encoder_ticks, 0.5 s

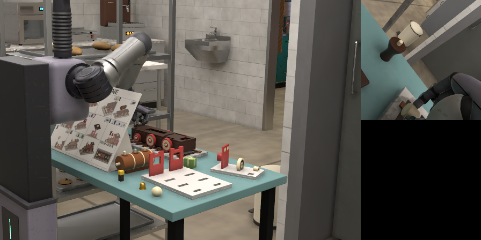R joints 119 -12 44 94 -105 -45 112, 486 139 57, 0 -1 -100, 100 7 0, 6, tips 13 27 104, 13 53 104, 5 38 54, -9 36 48. Torso joints 829. Base. Camera -897 -1678 615, 65 73 -22, 75 -66 2
3404,1907,2545,3112,851,1539,3325,6,13,27,104,13,53,104,5,38,54,-9,36,48,829,0,0,2048

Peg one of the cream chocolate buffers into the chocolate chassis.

3415,1908,2547,3128,846,1536,3331,0,14,32,102,14,49,103,5,38,54,-9,36,48,829,0,0,2048
